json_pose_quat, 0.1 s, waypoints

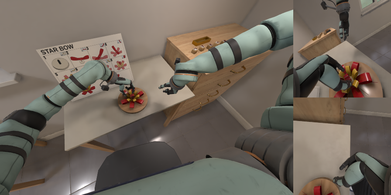R 420 -191 130, 49 56 -67, -24 -65 -72, 14, tips 13 20 105, 13 58 105, 5 36 62. L 460 -9 96, -28 -10 -96, -27 96 -2, 18, tips 13 -18 104, 13 -61 106, 6 -37 62. Base. Camera 133 -20 552, 51 -15 -84, -23 -97 3
{"right": {"position": [0.420, -0.191, 0.130], "rotation": [0.362, -0.887, 0.215, -0.190], "gripper": 0.014, "thumb": [0.013, 0.020, 0.105], "index": [0.013, 0.058, 0.105], "middle": [0.005, 0.036, 0.062]}, "left": {"position": [0.460, -0.009, 0.096], "rotation": [0.145, 0.133, -0.980, 0.031], "gripper": 0.018, "thumb": [0.013, -0.018, 0.104], "index": [0.013, -0.061, 0.106], "middle": [0.006, -0.037, 0.062]}, "base": [0.000, 0.000, 0.000]}

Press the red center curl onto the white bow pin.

{"right": {"position": [0.420, -0.190, 0.130], "rotation": [0.360, -0.889, 0.213, -0.189], "index": [0.013, 0.057, 0.105], "middle": [0.006, 0.036, 0.062]}, "left": {"position": [0.442, 0.028, 0.094], "rotation": [0.204, 0.205, -0.955, 0.073], "thumb": [0.013, -0.017, 0.104], "middle": [0.005, -0.037, 0.062]}}
